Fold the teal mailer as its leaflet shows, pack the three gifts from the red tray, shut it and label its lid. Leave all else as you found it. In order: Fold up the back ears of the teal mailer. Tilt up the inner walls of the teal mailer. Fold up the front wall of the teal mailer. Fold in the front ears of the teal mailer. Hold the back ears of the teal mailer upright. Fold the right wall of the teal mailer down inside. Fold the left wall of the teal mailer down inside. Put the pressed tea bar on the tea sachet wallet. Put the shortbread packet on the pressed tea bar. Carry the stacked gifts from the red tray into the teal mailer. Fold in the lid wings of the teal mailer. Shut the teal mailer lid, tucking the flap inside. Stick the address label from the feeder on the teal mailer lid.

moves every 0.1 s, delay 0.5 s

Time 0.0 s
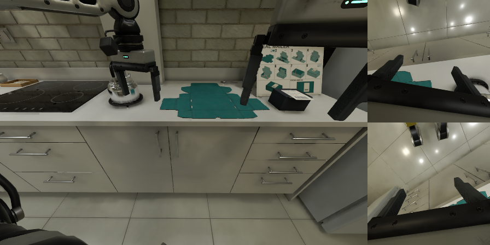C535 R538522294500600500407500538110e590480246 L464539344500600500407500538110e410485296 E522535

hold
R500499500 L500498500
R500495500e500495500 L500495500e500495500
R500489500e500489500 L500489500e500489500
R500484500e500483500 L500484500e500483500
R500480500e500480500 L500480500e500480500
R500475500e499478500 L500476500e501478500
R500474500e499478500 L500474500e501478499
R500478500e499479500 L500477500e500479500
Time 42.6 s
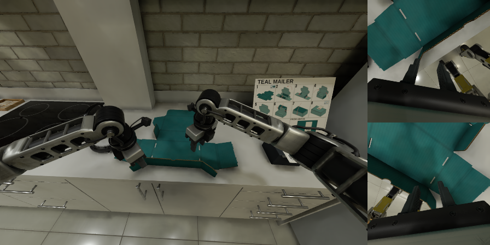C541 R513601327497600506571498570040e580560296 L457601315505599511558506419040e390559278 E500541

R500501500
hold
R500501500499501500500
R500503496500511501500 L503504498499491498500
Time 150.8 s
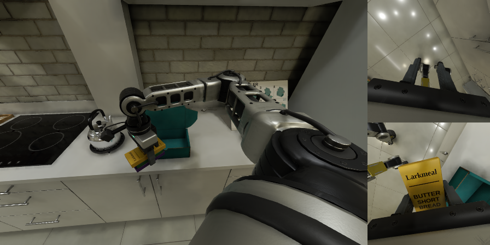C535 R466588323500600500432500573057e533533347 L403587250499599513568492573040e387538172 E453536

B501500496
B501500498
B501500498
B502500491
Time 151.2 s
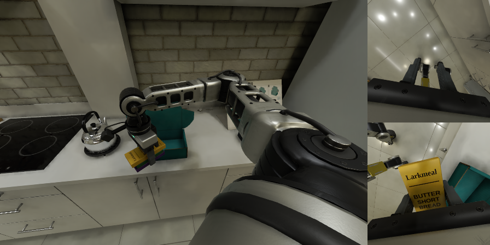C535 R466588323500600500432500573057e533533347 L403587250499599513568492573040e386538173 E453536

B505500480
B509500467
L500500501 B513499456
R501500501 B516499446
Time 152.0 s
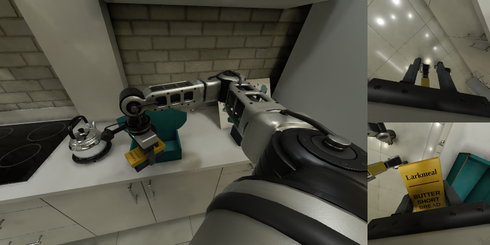C535 R465588323500600500432500573057e532533347 L403587250499599513568491573040e387538171 E453536

B521498422
L501500500 B521498424
B521499428
B519499434
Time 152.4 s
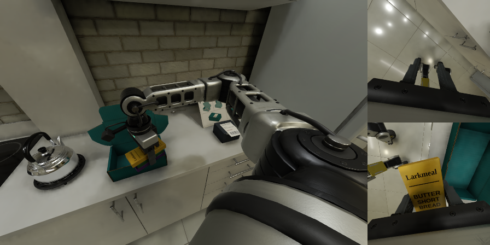C535 R466588323500600500432500573057e531533347 L403587250499599513568491573040e388538170 E453536

B516499442
B513499451
B510500462
B507500474
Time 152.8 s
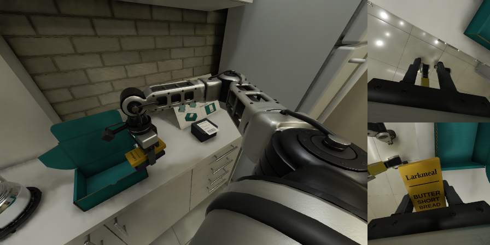C535 R466588323500600500432500573057e532533347 L403587250499599513568492573040e388538170 E453536

R499499499 B504500487
R499499499 L500499498
hold
hold
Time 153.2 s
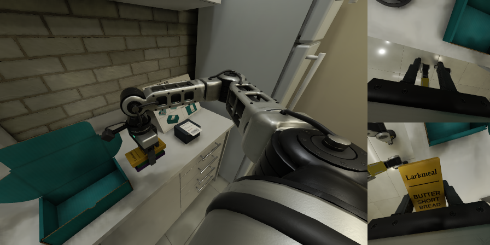C535 R466588323500600500432500573057e533533347 L403587250499599512568492573040e387538172 E453536

hold
hold
E509501
E534504
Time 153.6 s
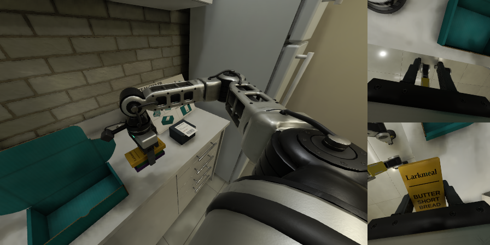C535 R466588323500600500432500573057e534533347 L403587250499599512568492573040e386538174 E453536

E568508
E600512
E622515
E628515
E618514
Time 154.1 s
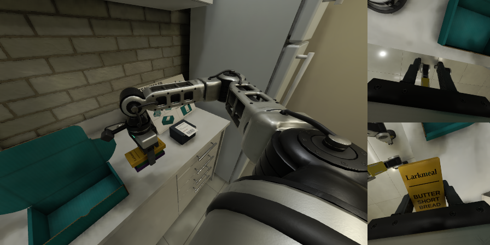C535 R466588323500600500432500574057e534533347 L403587251499599513568491573040e386538174 E453536

E591511
E555507
hold
hold
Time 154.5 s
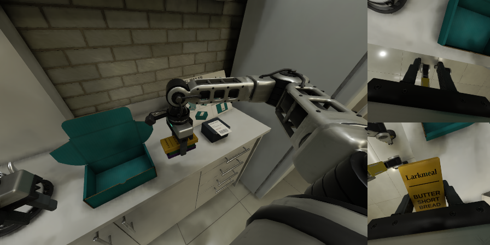C538 R501588329500600500462500593057e573532327 L416586283503599512589491545040e373537217 E473538

hold
hold
hold
hold
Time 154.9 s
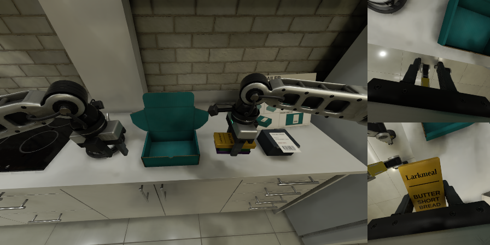C541 R542587319500600500504500600057e607531287 L446585313508599510600491503040e379536271 E498541

R479505509500499500500
R458510517
R447512521500498500500
R448511521
R449511521500498500500
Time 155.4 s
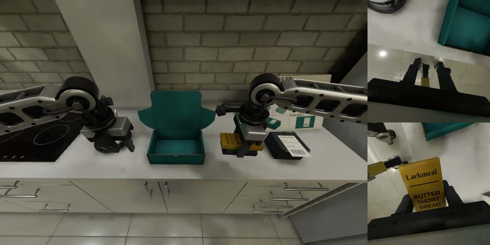C541 R545586318500600500508500600057e608531284 L449585314508599509600491500040e381536275 E500541

R449512521501498500500
R448512521501498501500
R449512521501498501500
R449511522
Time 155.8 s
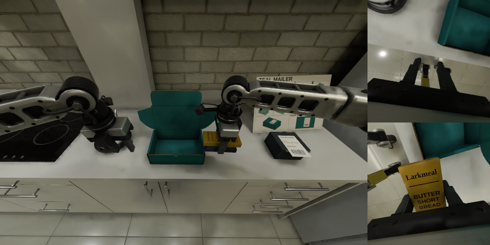C541 R528591324500600500505500600057e596533294 L449585314508599509600492500040e381536275 E500541

R452511520500498500500
R470507512
R489502504
hold
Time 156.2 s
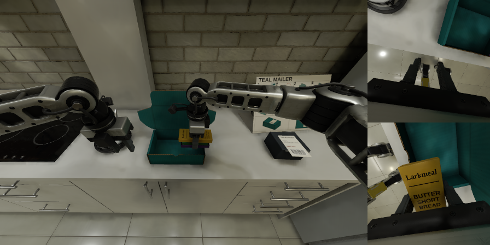C541 R506596333500600499503501600057e575536304 L449585314508599509600492500040e381536275 E500541

hold
hold
R500517501
R501536501
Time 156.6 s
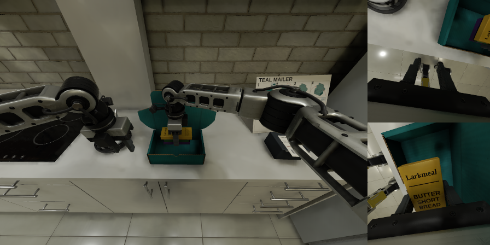C541 R490600340501600499501501600058e554539307 L449585314509599509600491500040e381536275 E500541

R500545500
R499541500
R499529499
R501517500
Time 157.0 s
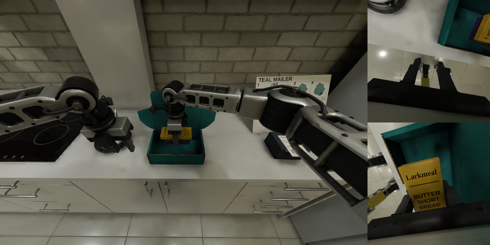C541 R490600340500600500501500600058e554539307 L449585314509599509600491500040e381536275 E500541

R500510500
R500509500501500500516 L500499502500503500500
R500506500 L501493511501517501500
R500498500500500500500 L502486521501532502500
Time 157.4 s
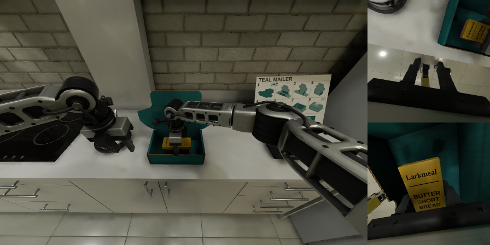C541 R490618340500600499501501600058e552547306 L449585314508599509600491500040e381536275 E500541

R500478500 L502483526501540502500
R501457500 L502483526502542502500
R503447500 L501482526502542502500
R507448500 L501482526502542502500
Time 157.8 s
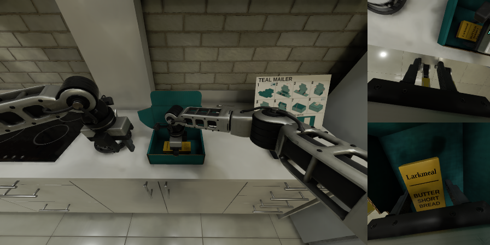C541 R490623340500600500501500600074e551550305 L449584315509599509600492495040e381536275 E500541

R518453499500500501500 L501483527502542501500
R530459498500500502500 L502483530502541501500
R538464498499500502500 L502485538502537502500
R541467498499500502467 L501487547502531502500
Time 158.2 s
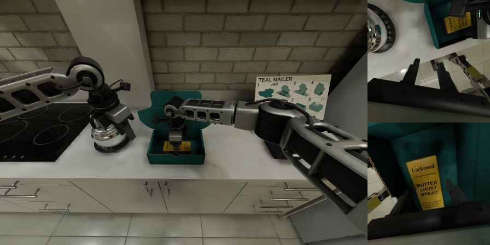C541 R490611340500600500501500600074e553546306 L450577326510599506581495441040e385534281 E500541

R543468498499500502500 L500490552501525502500
R543468498500500502500 L500492550501519501500
R543469499500501502500 L500496532501511501500
R541470503499501502500 L499499512
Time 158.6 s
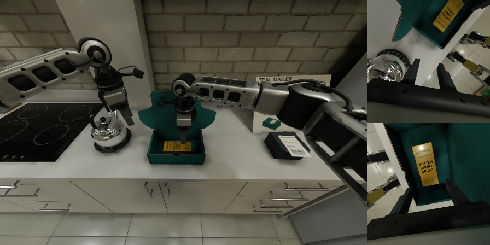C541 R500592340498600501501499600074e563536307 L450570339511599501533498406040e392531288 E500541

R532473518499500502500
R522479534
R511486546500500501500
R503491548
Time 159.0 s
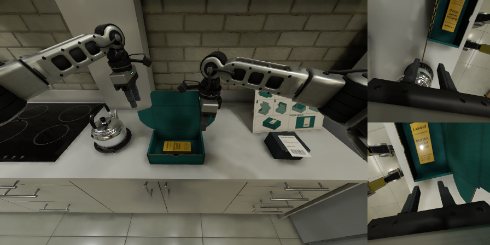C541 R518578339495600501501499600041e581529302 L450565359509600499500499400040e407528299 E500541

R500496531
R500499511
hold
hold
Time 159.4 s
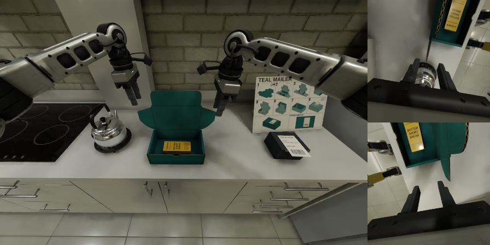C541 R530567349492600500501500600041e587525299 L450565360508600499498500400040e409527300 E500541

hold
hold
R499501501
hold
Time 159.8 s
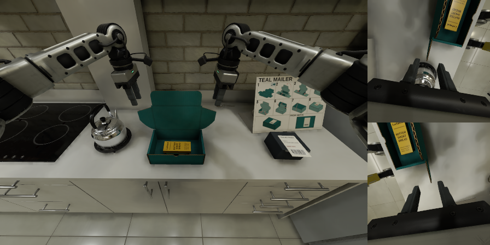C541 R531565359491600500501500600041e579523303 L450565360508600500498500400040e409527300 E500541

hold
hold
R499511500 L501510500
R498521500499500500500 L502521500500499500500
R498526501 L502526501499499500500
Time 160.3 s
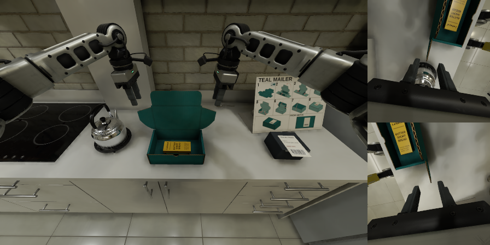C541 R531565359491600500501500600041e579523303 L450565360508600500498500400040e409527300 E500541

R497525501 L502525501499499500500
R497525500499501501500 L503525500
R498523500499501500460 L502523499499499500460
R499514501 L501514500
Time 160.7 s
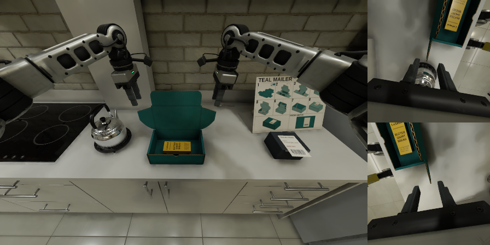C541 R530567360492600500501500600041e579524303 L450567360508600500498500400040e409528300 E500541

R499505500
L500500500
R500500498500502500500 L500500499500498500500
R499500494501513500500 L501500494501487500500
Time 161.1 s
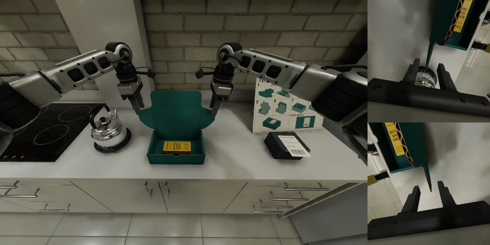C541 R529578360491600499502501600041e578530304 L451578360508600499500499400040e409533300 E500541

R498500488502525500500e515498495 L502500488502475500500e484500491
R497501486502531501500e516497494 L503500485502469500500e483500490
R495501486502532501500 L505501485502468499500e486499492
R493501487502532501500 L507501487502468499500e489500493
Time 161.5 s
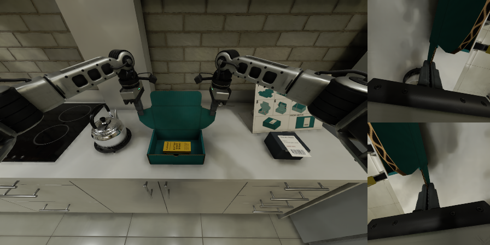C541 R529582360492600499502502600002e578531304 L452582360508600498500498400002e409534300 E500541

R492501487501532501500 L508501487502468499500
R491501488501532502500 L509501488501468498500
R490501489502532502500 L510501489501468498500
R489501490502532502500 L511501491502468498500
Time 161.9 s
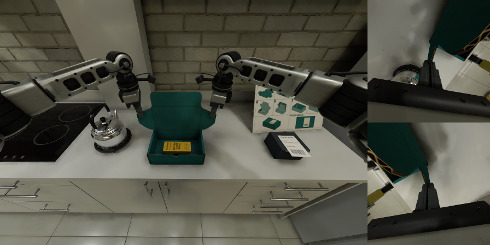C541 R528582356492600504532499595002e583531302 L452582356508600504530501405002e404535297 E500541

R488501492502532502500 L512501491502468498500
R487502493502532503500 L513501493502468498500
R487502494502532503500 L513502494502468497500
R486502496502532503500 L514502496502468497500
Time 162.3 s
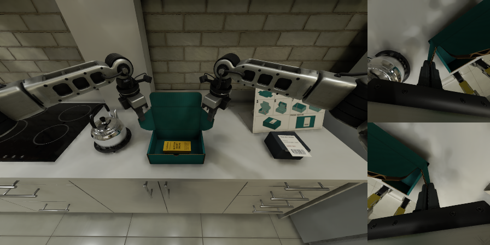C541 R525582350494599511572497570002e586530300 L455582350506599511571503429002e400534295 E500541

R487502496503530503500 L513502496503470497500
R492506492510519503500 L508506492510481497500
R497511487517507501500 L503511487518493499500
R500514485521500500500 L500514485521500500500
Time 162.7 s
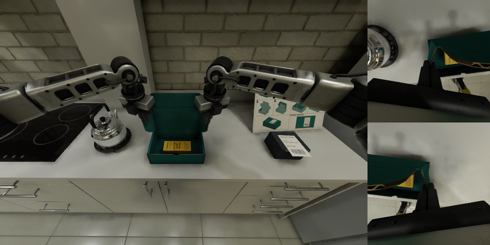C541 R521582347498599516596498529002e584530301 L460582347502599516595503470002e401535295 E500541

R500515486521498499500 L499515486521502500500
R501516487521498498500 L498516487521503501500
R501515488519498498528e503510498 L499515488519503501500
R501510492512498499500e502505499 L500510492512502501500
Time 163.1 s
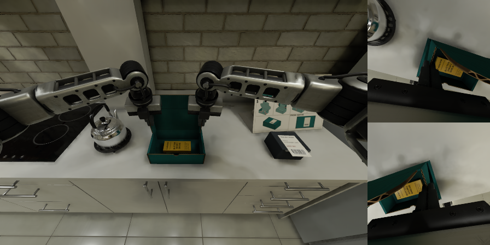C541 R516584344501597525599502489002e581531302 L465584344499597524600499510002e402537296 E500541

hold
hold
R501496499499500501510
R505484488495501506500
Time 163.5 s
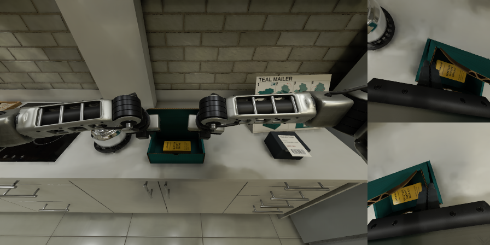C541 R516590338501584555600504491002e586535300 L464590338499584554600496507002e395542290 E500541

R511472478490502513500
R519476481484504522500
R525486489479505530500
R524490494476505535500
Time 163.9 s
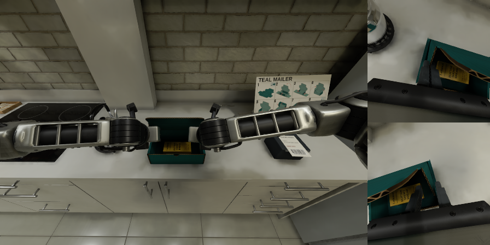C541 R516593336501577563600504494030e586537300 L464592336500578563600497505002e394545288 E500541

R518488497476505536500
R508487501476506536500
R500487503476506536500
R495486505476506536500
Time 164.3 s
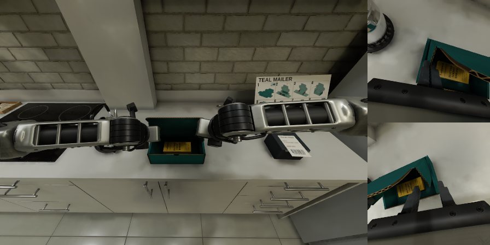C541 R520584330488584552597521489040e599534292 L464592336500578563600497505002e394545288 E500541

R493485506476506536500
R492484506476505536500
R493483506476505536500
R494482507476505536500
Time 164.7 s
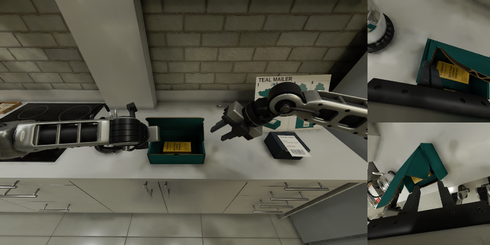C541 R528579328447581525574559467040e616537273 L464592336500578563600496505002e394545288 E500541

R496483508477505533500e493523500
R497490505486503521500
R498496501495501508500
hold
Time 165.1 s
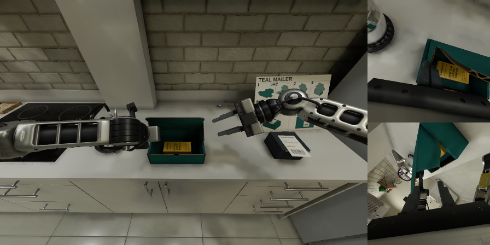C541 R526573330413548508534571438040e617544269 L464592336500578563600497505002e394545288 E500541

hold
R500501500
hold
R494501500
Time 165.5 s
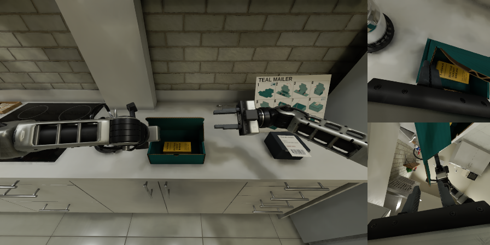C541 R524567333401508506500557418040e615553268 L464592336500578563600497505002e394545288 E500541

R482501501502500500500
R473502502503500500500
R471502502503500500500
R478502501502500500460
hold
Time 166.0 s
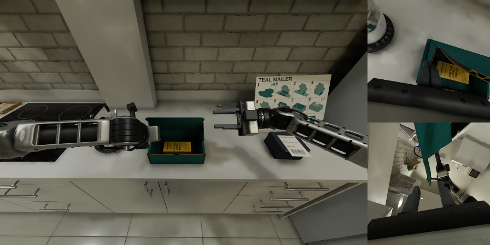C541 R524567333400507506499556417040e615554268 L464592336500578563600497505002e394545288 E500541

R498500500
hold
L500501500500500499528
hold
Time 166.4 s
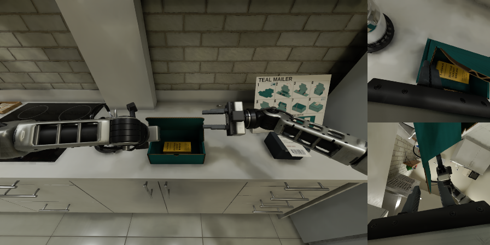C541 R513567334400507506499559419039e611556273 L464592336500578563600497505002e394545288 E500541

hold
hold
L495492495500501499500
L487478485498503497500
